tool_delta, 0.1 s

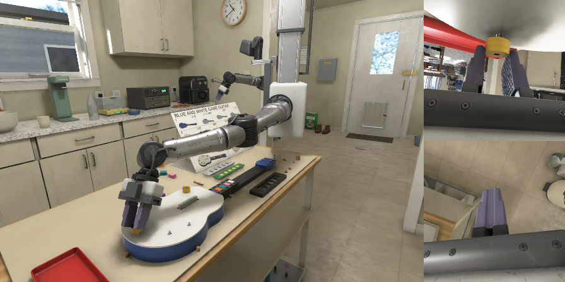R 41 165 1776, -51 85 12, 16 -4 99, 0. L -203 345 498, -19 81 -56, 95 0 -31, 24. Base. Camera 436, -1 27 96, 100 3 0

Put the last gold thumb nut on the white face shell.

R500500500 L502500502500501501477
